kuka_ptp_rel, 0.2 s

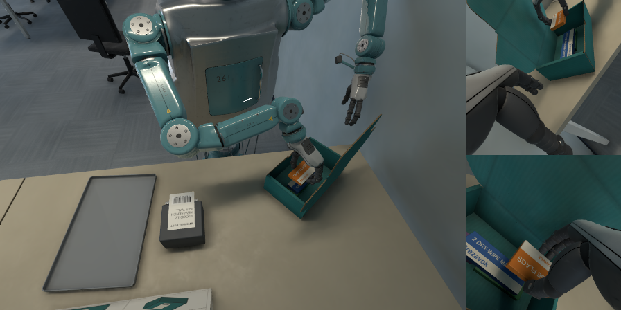R joints 68 4 -79 96 27 -85 64, 465 94 897, 0 0 -100, 93 36 0, 47, tips 15 14 125, 21 76 125, 4 77 125. L joints 27 118 -60 134 109 -9 -28, 309 388 923, 0 0 -100, -85 53 0, 96, tips 15 12 123, 21 -106 124, 4 -106 125. Torso joints 298. Base. Camera 732 -259 1464, -57 24 -78, 39 92 0

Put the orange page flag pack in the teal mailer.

R: PTP_REL {A1 0.95, A2 -5.73, A3 -4.58, A4 -5.57, A5 -0.50, A6 1.85, A7 4.24}
R: GRIP(32.3)
L: PTP_REL {A1 -0.92, A2 -0.17, A3 0.45, A4 -0.13, A5 -0.51, A6 0.43, A7 0.49}
SET_torso({t1 1.7})
